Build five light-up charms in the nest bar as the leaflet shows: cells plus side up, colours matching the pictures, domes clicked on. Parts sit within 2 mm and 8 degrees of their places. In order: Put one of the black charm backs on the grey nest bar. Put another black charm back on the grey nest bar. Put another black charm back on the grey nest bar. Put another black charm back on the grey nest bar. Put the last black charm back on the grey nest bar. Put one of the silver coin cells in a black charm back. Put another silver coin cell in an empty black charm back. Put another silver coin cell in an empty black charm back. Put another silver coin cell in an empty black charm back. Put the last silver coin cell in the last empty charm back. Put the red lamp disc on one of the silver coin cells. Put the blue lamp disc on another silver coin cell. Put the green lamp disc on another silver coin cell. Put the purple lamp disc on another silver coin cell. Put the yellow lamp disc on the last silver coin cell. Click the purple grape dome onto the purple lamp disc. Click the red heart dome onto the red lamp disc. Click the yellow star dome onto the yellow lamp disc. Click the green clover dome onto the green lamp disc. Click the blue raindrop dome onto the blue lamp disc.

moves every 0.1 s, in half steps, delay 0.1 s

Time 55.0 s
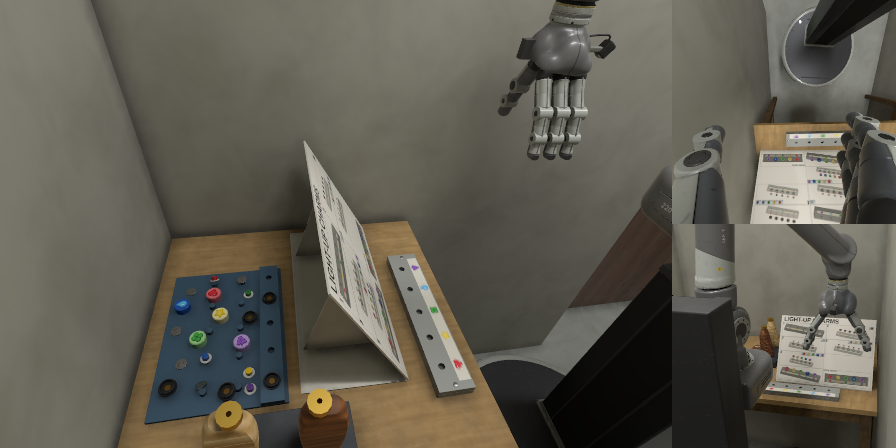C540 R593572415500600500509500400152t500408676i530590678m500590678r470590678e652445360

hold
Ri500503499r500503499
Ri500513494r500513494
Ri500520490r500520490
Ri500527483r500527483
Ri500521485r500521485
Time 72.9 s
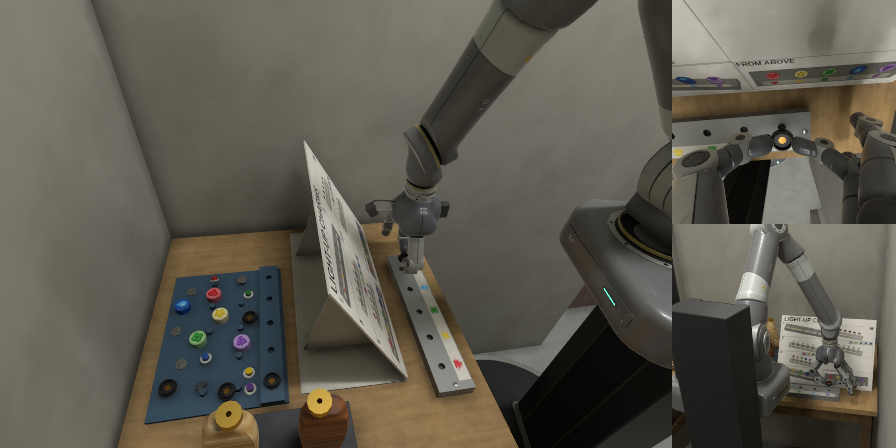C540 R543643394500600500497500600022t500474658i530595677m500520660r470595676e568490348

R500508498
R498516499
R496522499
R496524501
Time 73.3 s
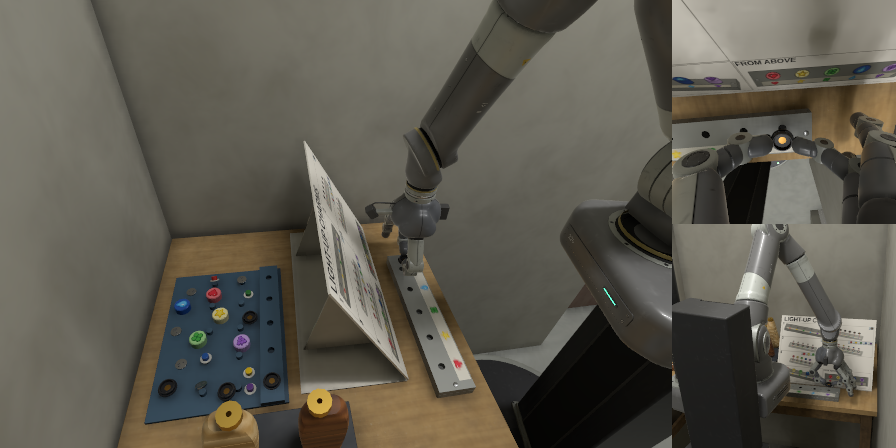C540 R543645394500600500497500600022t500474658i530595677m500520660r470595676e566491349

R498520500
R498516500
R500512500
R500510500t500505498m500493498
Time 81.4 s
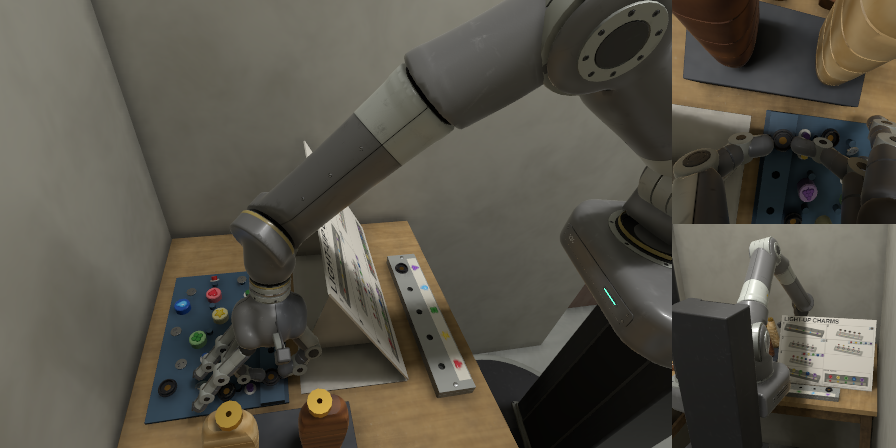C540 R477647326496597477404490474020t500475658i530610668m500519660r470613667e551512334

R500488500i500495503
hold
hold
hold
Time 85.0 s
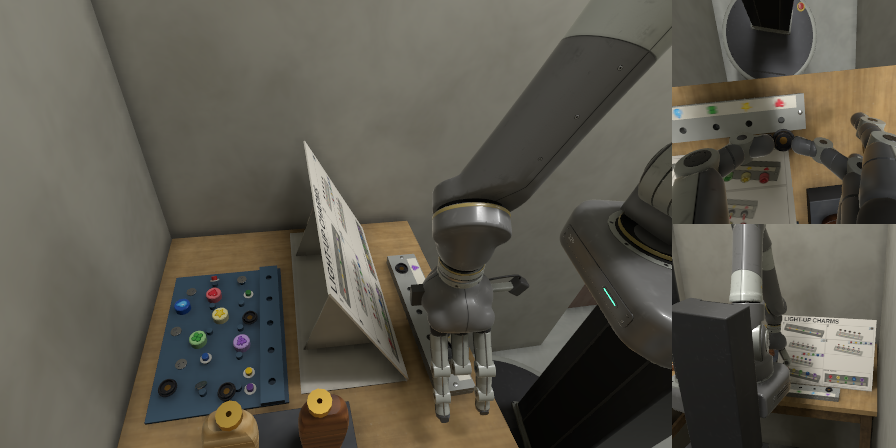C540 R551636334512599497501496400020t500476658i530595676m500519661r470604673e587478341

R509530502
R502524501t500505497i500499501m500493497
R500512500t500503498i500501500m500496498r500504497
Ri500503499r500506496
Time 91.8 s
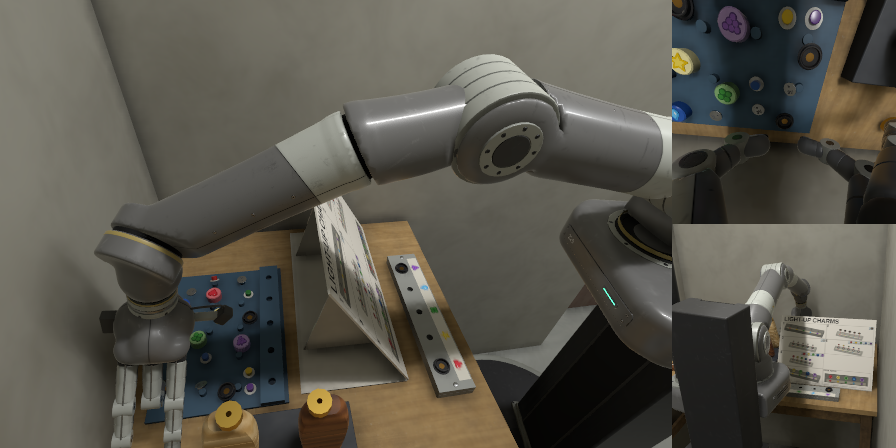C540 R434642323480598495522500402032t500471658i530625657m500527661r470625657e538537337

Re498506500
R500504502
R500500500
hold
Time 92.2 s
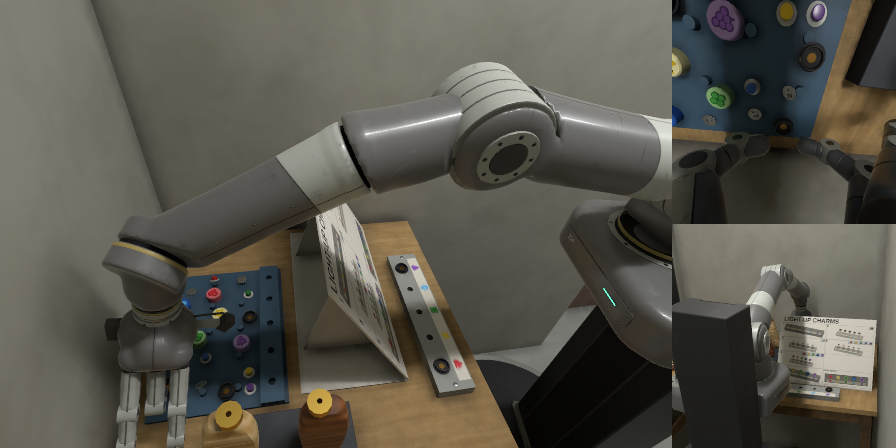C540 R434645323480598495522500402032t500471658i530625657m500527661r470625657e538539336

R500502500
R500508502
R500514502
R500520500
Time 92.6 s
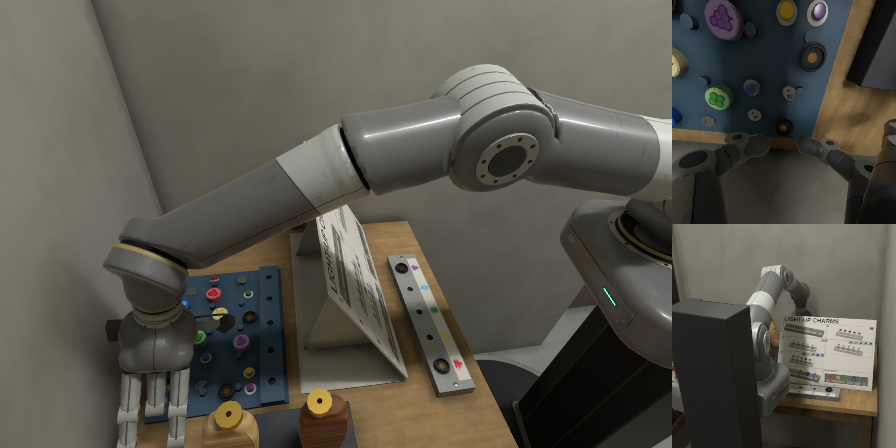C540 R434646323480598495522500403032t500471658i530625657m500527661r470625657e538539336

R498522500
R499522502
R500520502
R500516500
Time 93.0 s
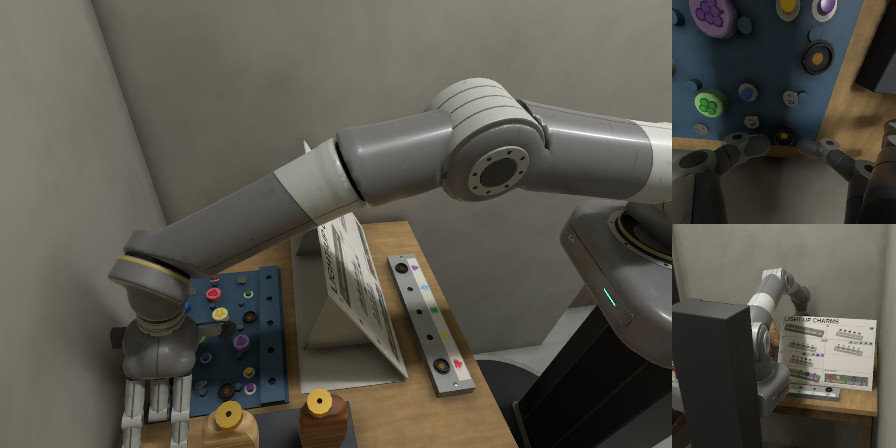C540 R434651323480598495522500402032t500471658i530625657m500527661r470625657e537543336

R500510500
R500506502
hold
hold
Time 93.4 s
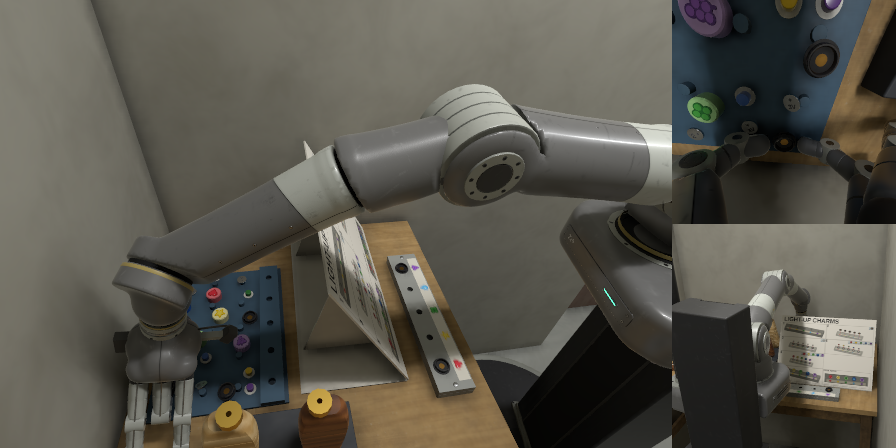C540 R434654323480598495522500402032t500471658i530625657m500527661r470625657e537544337

Rt500504500m500495499
Rt500505500m500494499
hold
Rt500503500m500495500
Rt500499500m500499500
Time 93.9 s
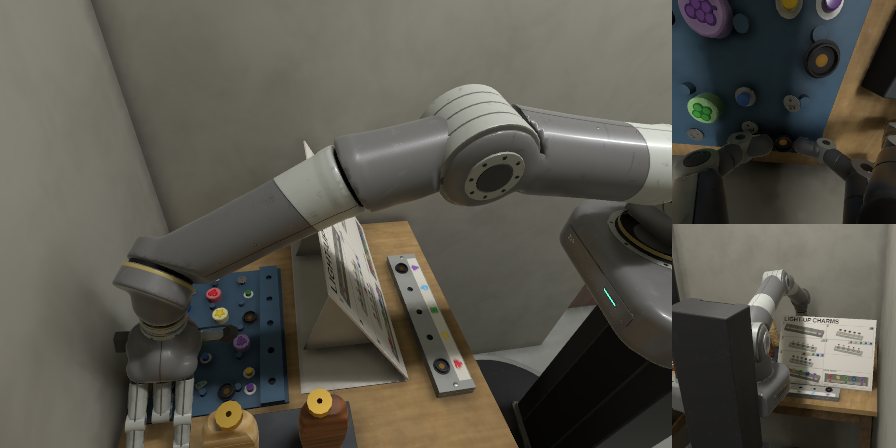C540 R434654323480598495522500403024t500475658i530625657m500522660r470625657e537544337

Rt500501499i500497503m500496498r500496503
R500500500i500493506r500493506
R500492500t500503499m500495498r500493506
R500482500r500493505
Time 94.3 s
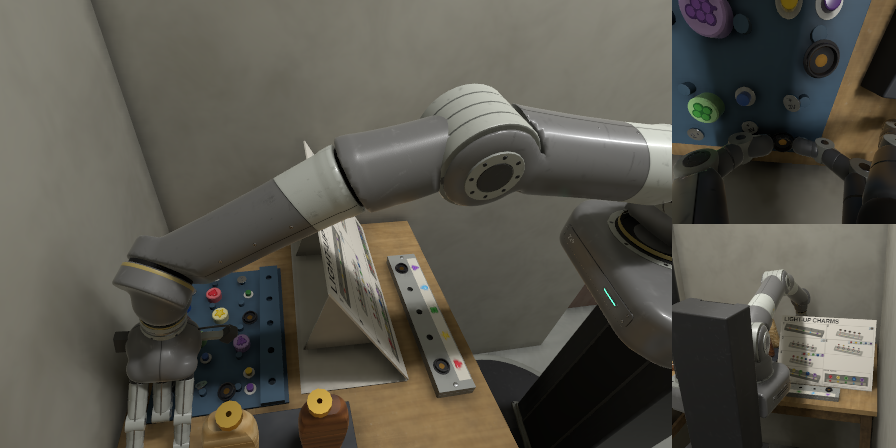C540 R434653323480598495522500403022t500475658i530622660m500520659r470621660e537544337

R500474500t500504498i500494504m500494498r500492506
R500470500t500504498i500493505m500494498r500492505
R500472500t500505498i500492506m500493497r500492505
R500478500i500492505r500492505
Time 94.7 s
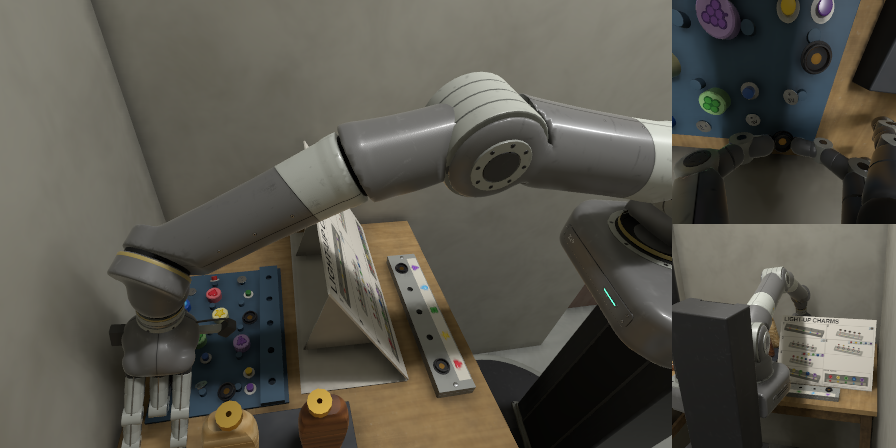C540 R434648323480598495522500403020t500476657i530614665m500519659r470612667e537541337

Ri500494504r500494504
R500498500i500496502r500495503
Ri500496502
hold
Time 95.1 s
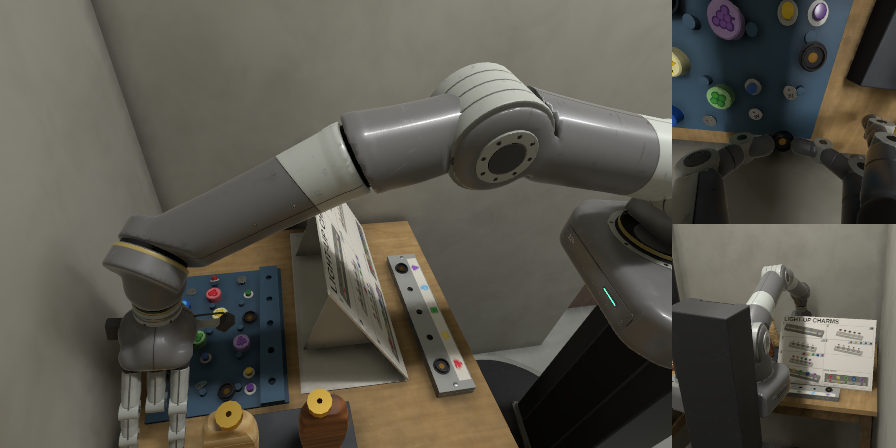C540 R434645323480598495522500403019t500476658i530606671m500519659r470604672e538539337

R500498502
R504488507
R508474516
R515454525i500498501
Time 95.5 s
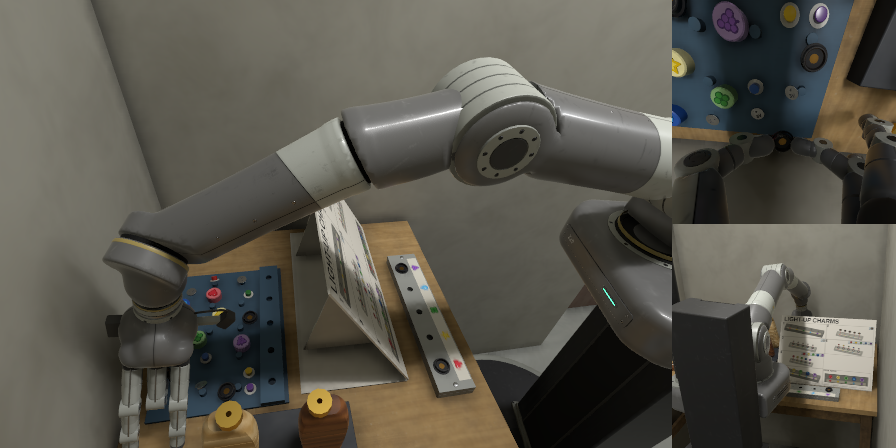C540 R434643325480598495522500403019t500476658i530603672m500519659r470602672e539536338

R523440533
R530428538
R539416540
R544410536
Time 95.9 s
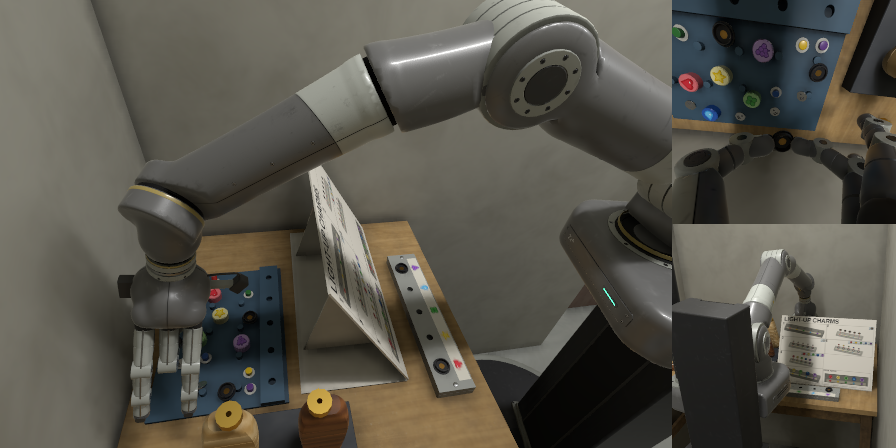C540 R441627333479598495522500403019t500476658i530602673m500519659r470602672e545518342

R548410533
R551410531t500505498m500492497r500499501
R556410525t500506498i500498501m500491497r500497502
R559412522i500496502m500490496r500496502e563430503
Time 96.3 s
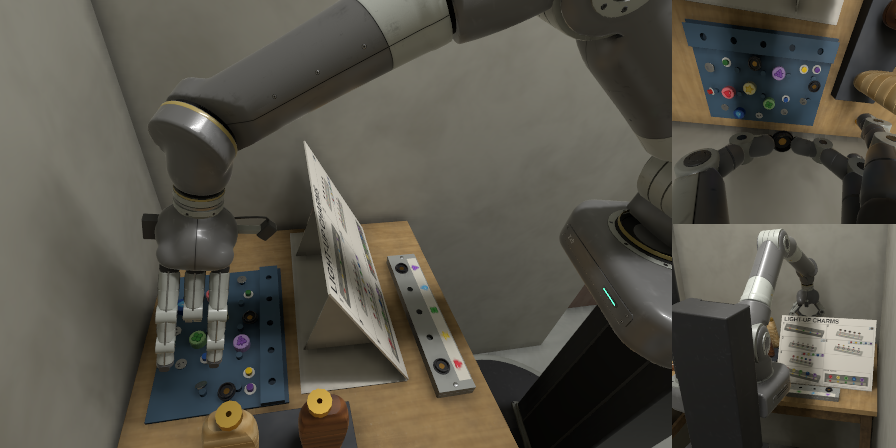C540 R451609339479598495522500402019t500476658i530602673m500518660r470602673e554504345

R563414519t500507497i500495502r500496502e566434502
R567418514501494496500t500506497i500496502m500491496r500496502
R573422513500486494500
R581430511500482494500i500500501r500499500
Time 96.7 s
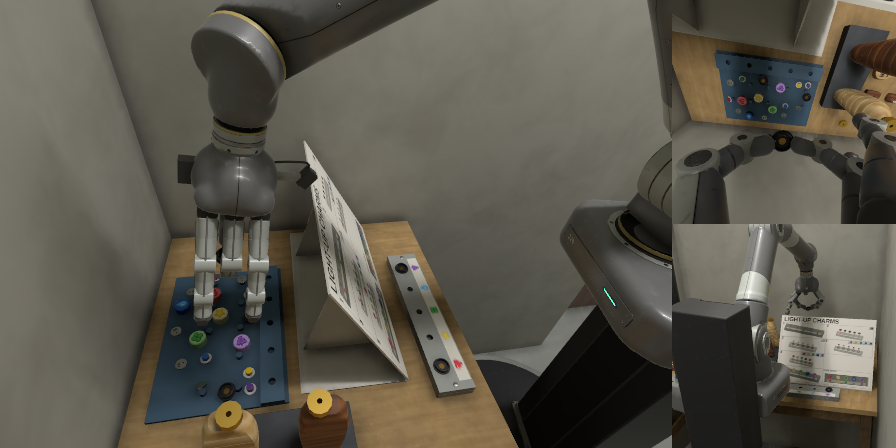C540 R467589343480598494527500404019t500476658i530597675m500518660r470597676e573485348

R588438505500480492500
R594456503500478492500
R600476504500476492500
R604498505502476491500i500501499r500501500
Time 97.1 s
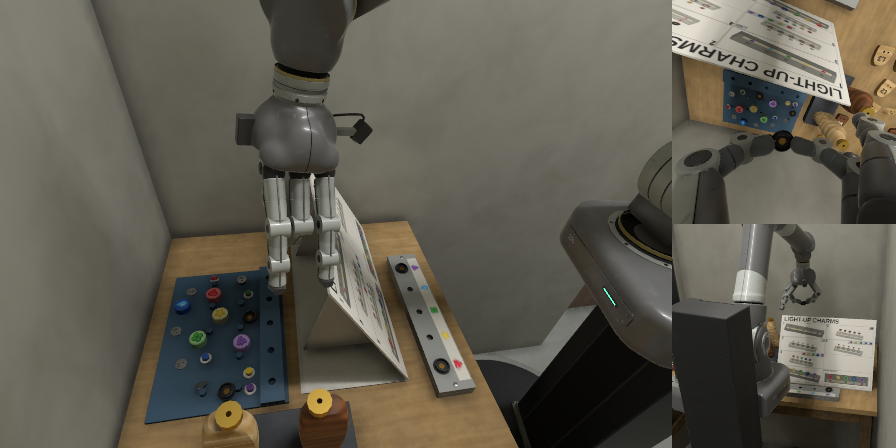C540 R486579344484598491541499409019t500476658i530597676m500518660r470597675e587477351

R604518505502476491500
R598538504502474491500
R593550508502474491500
R589556509502474491500
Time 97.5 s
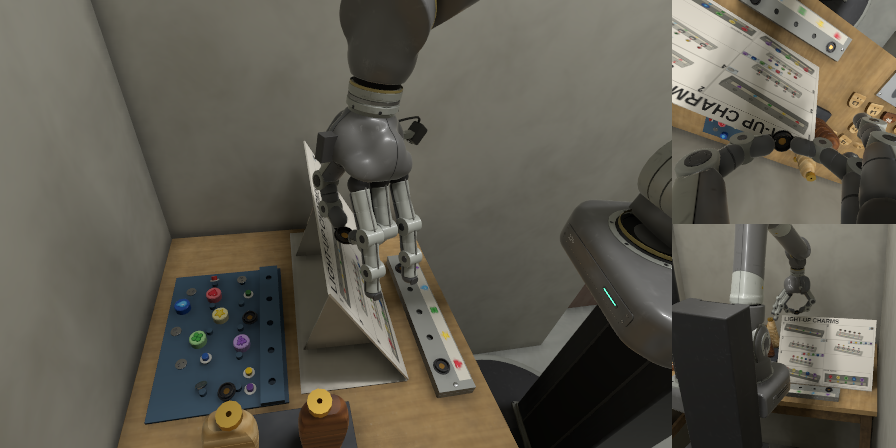C540 R508585345491599491558498418019t500476658i530598675m500518660r470598675e601471354

R587560509502474491500
R583566510502476491500
R579570511502476493500
R577574510502476493500r500501499
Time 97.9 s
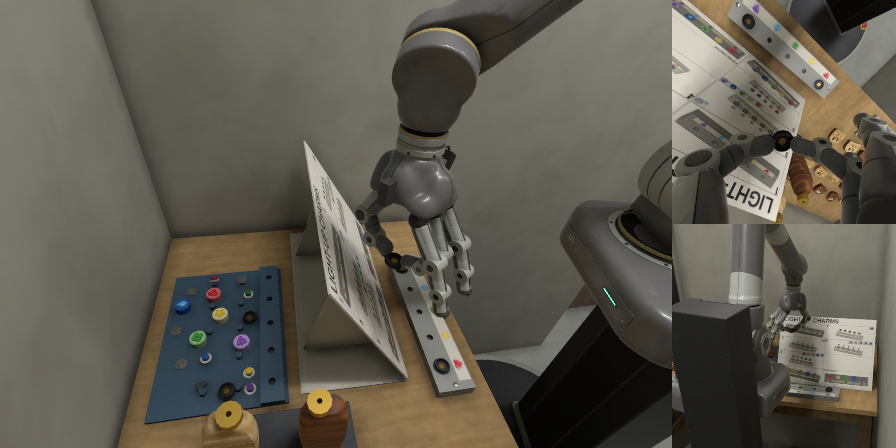C540 R527599347498600491572495431019t500476658i530598675m500518660r470598675e607470355

R572576509502476493500
R565582506503476495500t500504498i500502499m500494497r500503498
R559588506503478495500i500504498r500504498
R549590504503480495500i500506497m500495497r500506497
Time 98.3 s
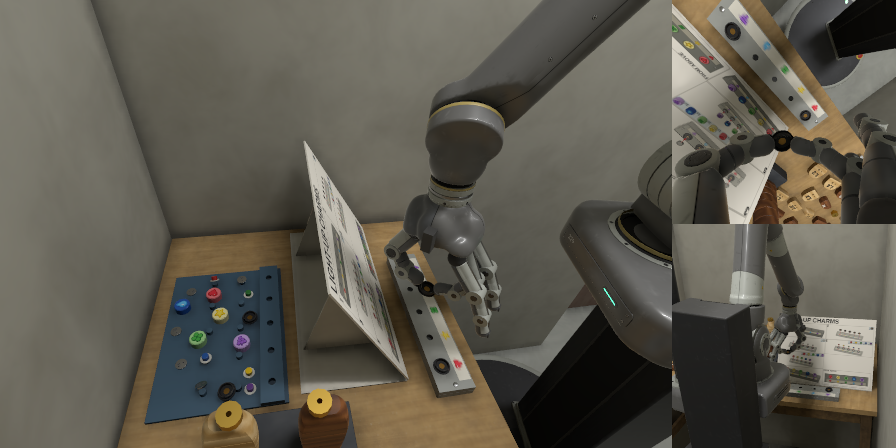C540 R543617349504600493584493446019t500476658i530599674m500518660r470599674e604470355

R536590503503482497500i500507496r500507496
R521582503503486497500i500506496r500507496
R511566501502490500500e433532513
R504548501502494500500i500504498r500503498e452526520
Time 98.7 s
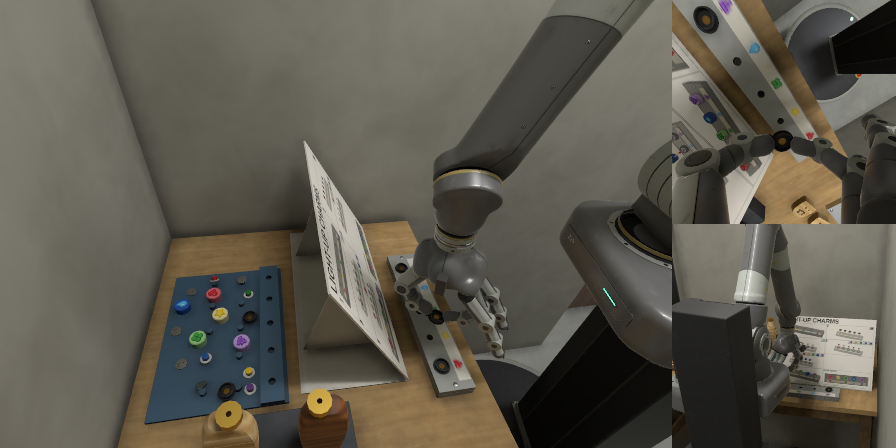C540 R550636349507600496590492457019t500476658i530607670m500518660r470607670e588476355

R500532500e467520517
R500514500e484508508
R500502500e497500503
Re502500501
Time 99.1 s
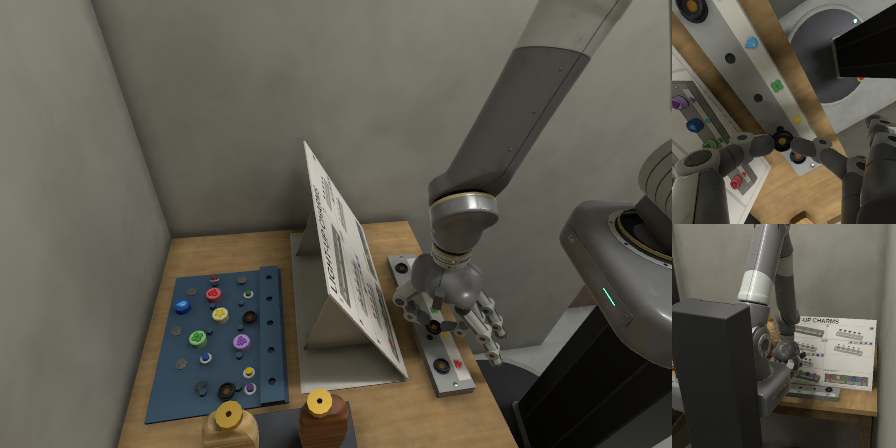C540 R550642349508600497590492458019t500476658i530610668m500518660r470609668e579481358

R500500500
R500502500
R500508500
R500516500
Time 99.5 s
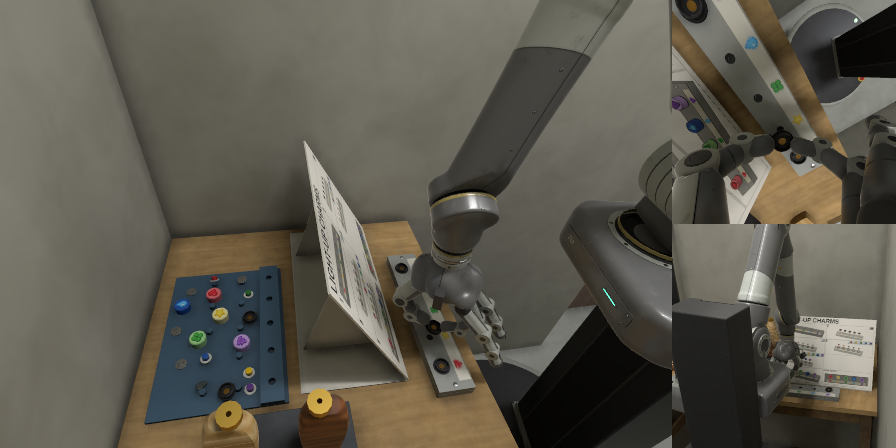C540 R550643349507600497590492458019t500476658i530610668m500518660r470609668e580481358

R500522500
R500524500e475516508
R500520500
R500516500
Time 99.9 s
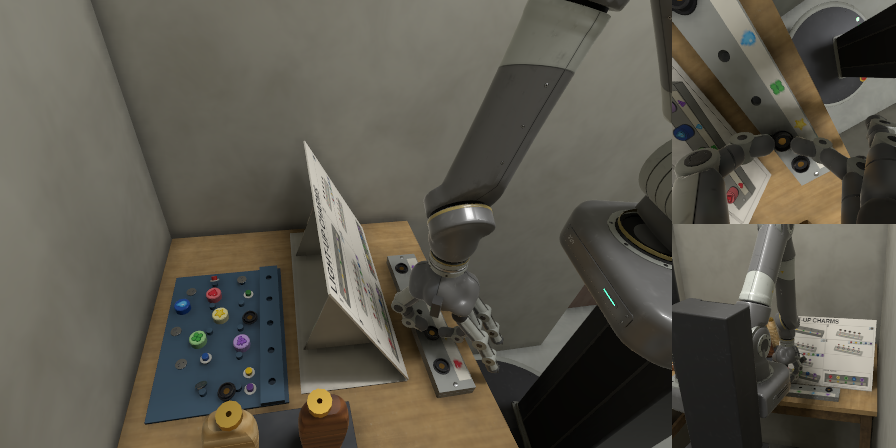C540 R551648349508600497590492458019t500476658i530610668m500518660r470609668e575484359

R500512500
R500510500t500503499m500496499r500501500
Rt500501500m500499500
R500502500t500499500m500501500r500499500
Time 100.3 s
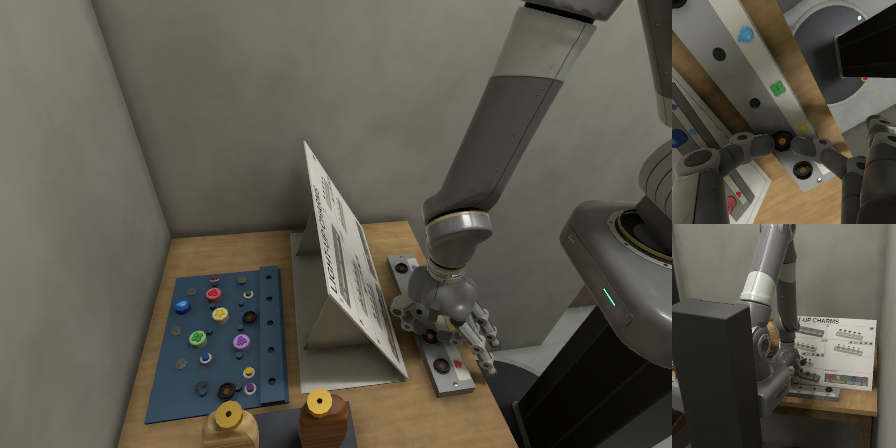C540 R550650349508600497590492458019t500476658i530610668m500518660r470610668e572486359

Rt500497500m500502500
Rt500496500m500504500
Rt500495500m500505500
Rt500494500i500507495m500506500r500508495
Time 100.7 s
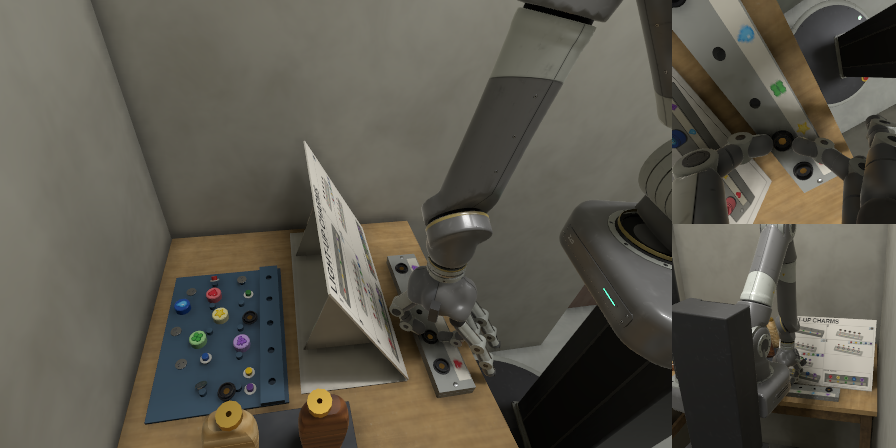C540 R550650349507600497590492458024t500474658i530610668m500521660r470608668e572486359

Ri500511492r500512492
Ri500511491r500512492
Rt500498500i500507494r500508494
Ri500504496
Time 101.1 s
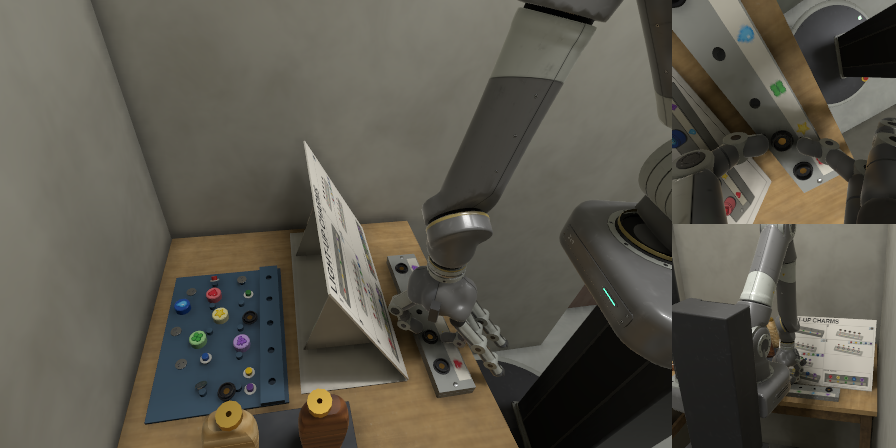C540 R550650349507600497590492458033t500469658i530620661m500526660r470622660e572486359

Rt500500501r500502498
Rt500501500
Rt500502500
hold
R500498500
R500488500
R498476500500502500500t500501500
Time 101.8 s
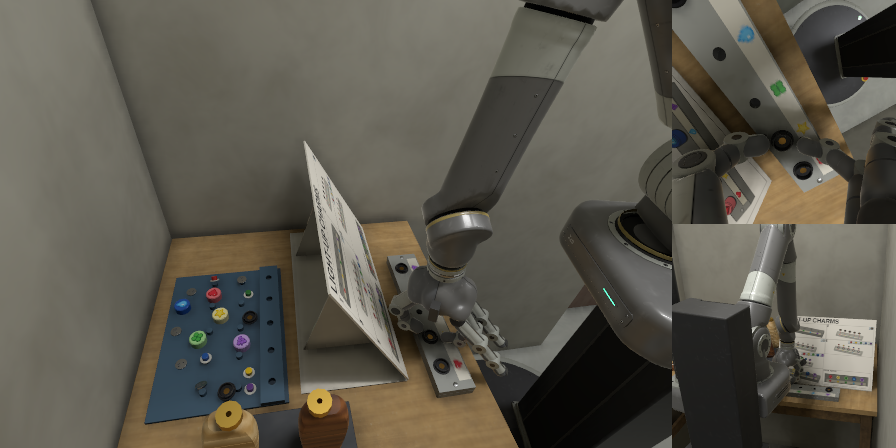C540 R550650349508600497590492458032t500470658i530620661m500526660r470624657e572486359

R491466504500510500500
R484460508500518500500
R474450511500524500500
R469440510500530500500
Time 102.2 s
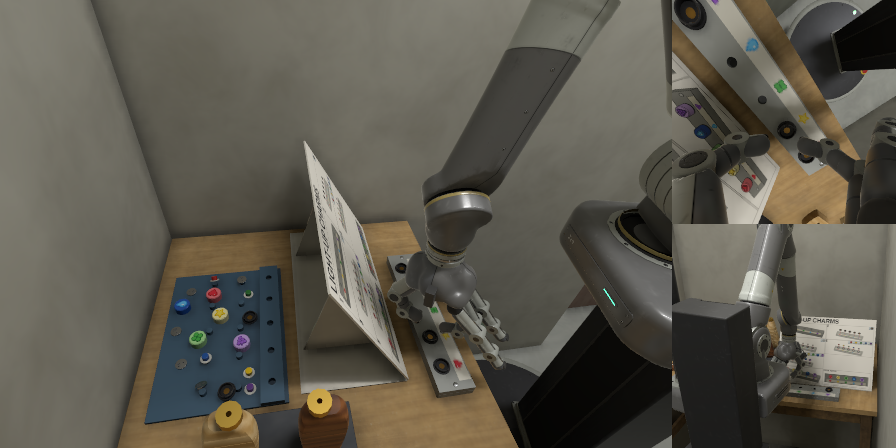C540 R548642351507600496586492449032t500471658i530620661m500526660r470624657e578482360

R467432506500534500500
R466432504500536500500
R465434501500538498500
R465436499500538498500
